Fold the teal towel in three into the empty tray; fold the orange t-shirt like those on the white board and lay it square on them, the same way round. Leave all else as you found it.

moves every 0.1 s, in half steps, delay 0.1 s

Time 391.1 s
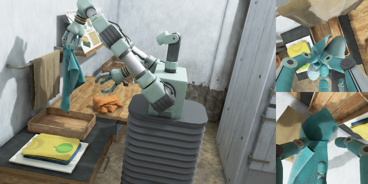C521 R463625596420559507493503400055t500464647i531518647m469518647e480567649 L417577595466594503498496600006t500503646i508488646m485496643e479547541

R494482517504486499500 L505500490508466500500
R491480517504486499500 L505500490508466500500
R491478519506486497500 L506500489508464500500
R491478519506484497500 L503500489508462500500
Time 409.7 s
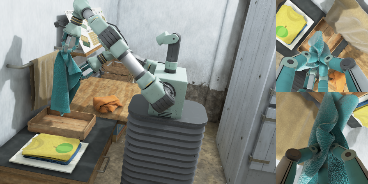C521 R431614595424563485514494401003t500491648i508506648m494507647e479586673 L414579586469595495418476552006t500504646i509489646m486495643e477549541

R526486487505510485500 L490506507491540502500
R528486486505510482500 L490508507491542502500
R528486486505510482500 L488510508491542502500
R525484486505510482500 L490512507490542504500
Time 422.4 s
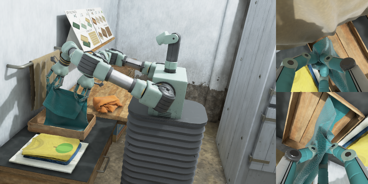C521 R436647590470595504486500401003t500491648i508505648m494507646e471597655 L395633595457590506514500599006t500503646i507488646m485496643e458579531

R510528532 L504526531
R510528532 L506526530
R510526529 L504524529
R510526529 L504522529
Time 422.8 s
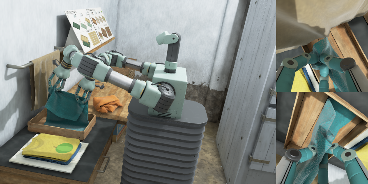C521 R436652595470595504486500401003t500491648i508505648m494507646e472601660 L396638601457590506514500599006t500503646i507488646m485496643e457582536

R510526529 L504524529
R510526529 L506524527
R510524526 L505522526
R510524526 L505520526
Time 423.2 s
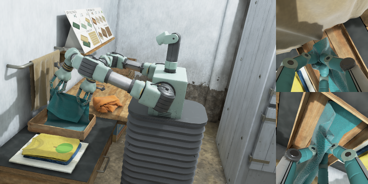C521 R437658601470595504486500401003t500491648i508505648m494507646e473605667 L397644607457590506514500599006t500503646i508488646m485496643e456586542

R509522524 L503520524
R509522524 L505520523
R509520524 L503518521
R509520522 L503518521
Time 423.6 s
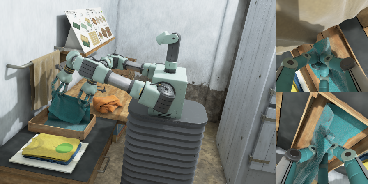C521 R438662606470595504486500401003t500491648i508505648m494507646e475608671 L397648611456590506514500599006t500503646i508488646m485496643e456589546

R509520522 L503516521
R508518520 L503514519
R509516519 L504512516
R508510512 L502508511
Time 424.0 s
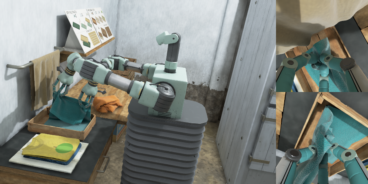C521 R438665609470595504486500401003t500491648i508505648m494507646e476610673 L398652615457590506514500599006t500503646i508488646m485496643e457591549

L501502504
hold
hold
hold
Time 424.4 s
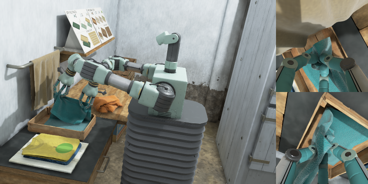C521 R439667611470595504486500401003t500491648i508505648m494507646e477611675 L398653616457590506514500599006t500503646i508488646m485496643e457592550

hold
hold
hold
hold
hold
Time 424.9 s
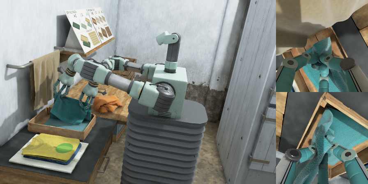C521 R439667611470595504486500401003t500491648i508505648m494507646e477611675 L398653616457590506514500599006t500503646i508488646m485496643e457592550

R504492496 L499488493
R502484493 L498480491
R501472489 L496470487
R501466483 L496464484
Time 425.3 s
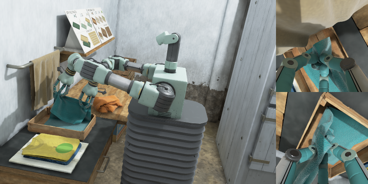C521 R438665610471595504486500401003t500491648i508505648m494507646e476610674 L398651616456590506514500599006t500503646i508488646m485496643e457591550

R501458480 L497456479
R502454479 L497450476
R501446477 L497442476
R502440476 L497438476
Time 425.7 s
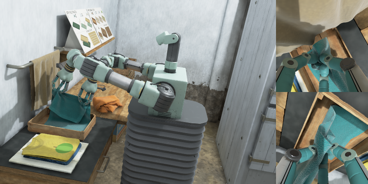C521 R438658606470595504486500401003t500491648i508505648m494507646e475605671 L397644612456590506514500599006t500503646i508488646m485496643e457586546

R504434475 L498432474
R504430475 L500428473
R505426473 L501422475
R505422473 L503418473
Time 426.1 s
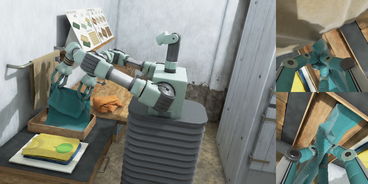C521 R437646602470595504486500401003t500491648i508505648m494507646e474596666 L397632608456590506514500599006t500503646i508488646m485496643e459579543

R510416475 L505414473
R512412475 L508412473
R518410475 L512408475
R522410477 L517406477
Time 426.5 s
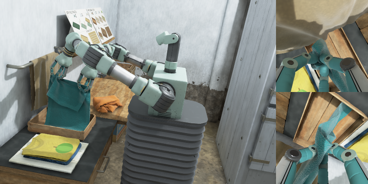C521 R438631598471595504486500401003t500491648i508505648m494507646e475586662 L398617603456590506514500599006t500503646i508488646m485496643e462571541

R526412479 L521410478
R528416480 L523414481
R532424482500500497500 L526422481500500500500
R533430483499500496500 L530428483500500497500
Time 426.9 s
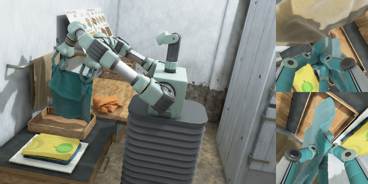C521 R442617594471596504486500401003t500491648i508505648m494507646e478575658 L402603600456590506514500599006t500503646i508488646m485496643e467562539

R542436483500500494500 L538434482500500494500
R549440485500500494500 L546438485500500494500
R559444487499500493500 L553444487499500493500
R563448489499500493500 L559448487
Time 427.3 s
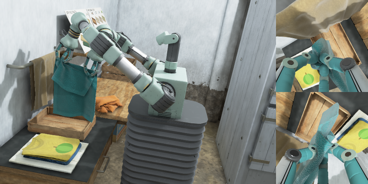C521 R448608592473596504486500401003t500491648i508505648m494507646e480569655 L408593598459591506514500599006t500503646i508488646m485496643e470557537

R566454489499500493500 L560452489497500494500
R566460489 L561456490499500496500
R564464490500500494500 L560462491500498494500
R561468493500500494500 L557468491500498494500
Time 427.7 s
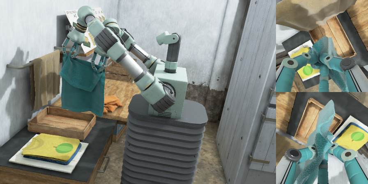C521 R459600590477597503486500401003t500491648i508505648m494507646e483563654 L418586596463593505515500599006t500503646i508488646m485496643e475551535

R556474493 L553472492
R550478495499500496500 L547478495499500496500
R543482496 L540482496
R534486499 L530486497
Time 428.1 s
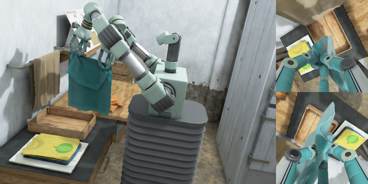C521 R468595589479598503486500401003t500491648i508505648m494507646e486559653 L428581595465594505514500599006t500503646i508488646m485496643e479546532

R523492498500500497500 L520490498
hold
hold
hold
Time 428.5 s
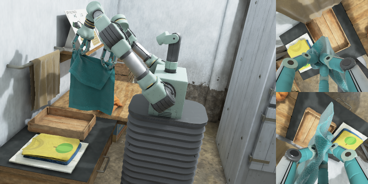C521 R470595589480598503486500401003t500491648i508505648m494507646e486559653 L430581594466594505514500599006t500503646i508488646m485496643e480545531

hold
B500499500
B496492500
B489479500
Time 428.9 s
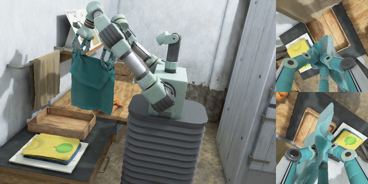C521 R471595589480598503486500401003t500491648i508505648m494507646e486559654 L430581594466594505514500599006t500503646i508488646m485496643e480545532

R510496508 B482464501
B477454501
B476451500
B478455500
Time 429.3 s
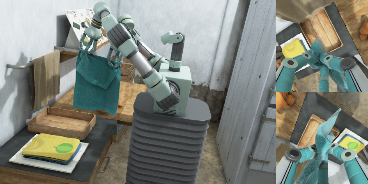C521 R483594606480598503486500401003t500491648i508505648m494507646e497558670 L442580611466594505514500599006t500503646i508488646m485496643e492545548

B483465500
L487502480501500499500 B490480500
L487502477 B497493500
B500495500
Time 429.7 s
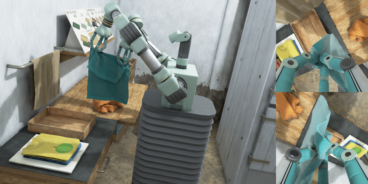C521 R489595616480598502486500401003t500491648i508505648m494507646e503559678 L448580621466594504514501599006t500503646i508488646m485496643e497545556

B501489500
B500481500
B500473500
B499466500
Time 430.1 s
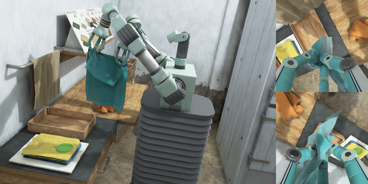C521 R488595617481598504486501401003t500491648i508505648m494507646e504559682 L447581623466594505514499599006t500503646i508488646m485496643e498545560

B500460500
B500455500
B500450500
B500445500
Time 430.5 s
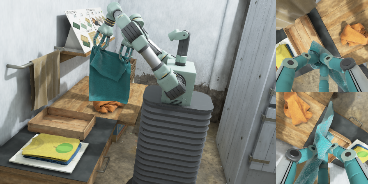C521 R491595639480598503486500401003t500491648i508505648m494507646e507559703 L451581644466594505514500599006t500503646i508488646m485496643e501545581

B500441500
B500437500
B500434500
B500431500
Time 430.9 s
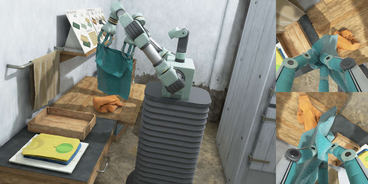C521 R495595664480598503486500401003t500491648i508505648m494507646e511559729 L455580670466594505514500599006t500503646i508488646m485496643e505545607

B500430500
B500429500
B500428500
B500428500
